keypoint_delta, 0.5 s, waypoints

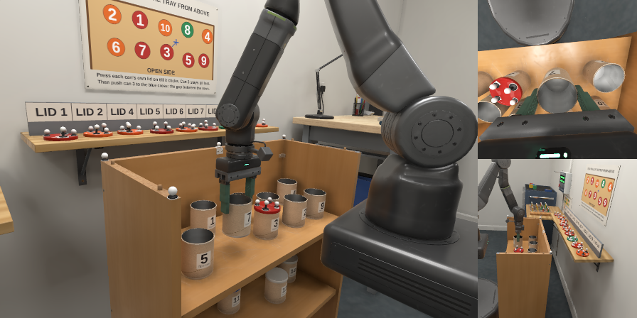R 8 263 647, 0 100 -1, -72 0 -69, 70. Base. Camera 390, 1 22 98, 100 -4 0

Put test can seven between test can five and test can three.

R500555499511501512488501490 B500500500
